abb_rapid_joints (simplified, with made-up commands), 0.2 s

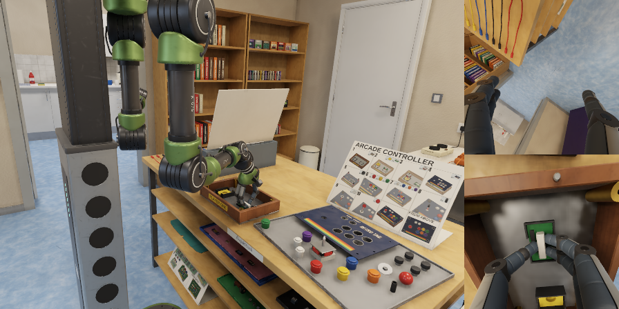R joints -31 -6 97 -22 -57 -143, 443 -42 833, -1 1 -100, -100 0 1, 8, tips 0 -13 145, 12 12 147, -12 12 147. L joints 69 -9 126 -30 -114 -46, 166 596 1001, 16 53 -83, -85 -36 -39, 126, tips 0 75 145, 12 -74 147, -12 -74 147. Torso joints 725. Base. Camera -237 -890 1366, 55 78 -29, 82 -57 4
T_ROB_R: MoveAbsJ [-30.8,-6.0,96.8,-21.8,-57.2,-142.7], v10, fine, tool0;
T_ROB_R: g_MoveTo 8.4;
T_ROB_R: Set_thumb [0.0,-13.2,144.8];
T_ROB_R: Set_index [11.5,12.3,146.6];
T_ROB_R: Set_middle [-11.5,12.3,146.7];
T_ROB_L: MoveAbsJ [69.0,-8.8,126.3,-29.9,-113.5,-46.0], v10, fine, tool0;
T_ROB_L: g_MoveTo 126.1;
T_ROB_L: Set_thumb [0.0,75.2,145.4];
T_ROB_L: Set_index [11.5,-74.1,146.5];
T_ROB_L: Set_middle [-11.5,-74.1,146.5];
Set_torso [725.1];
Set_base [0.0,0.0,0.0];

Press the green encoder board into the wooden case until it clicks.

T_ROB_R: MoveAbsJ [-30.8,-6.0,97.1,-21.8,-57.4,-142.9], v20, fine, tool0;
T_ROB_R: g_MoveTo 11.3;
T_ROB_R: Set_thumb [0.0,-15.2,143.8];
T_ROB_R: Set_index [11.5,14.3,145.6];
T_ROB_R: Set_middle [-11.5,14.3,145.7];
T_ROB_L: MoveAbsJ [68.9,-8.8,126.2,-29.9,-113.5,-45.9], v10, fine, tool0;
Set_base [-0.1,0.1,0.0];
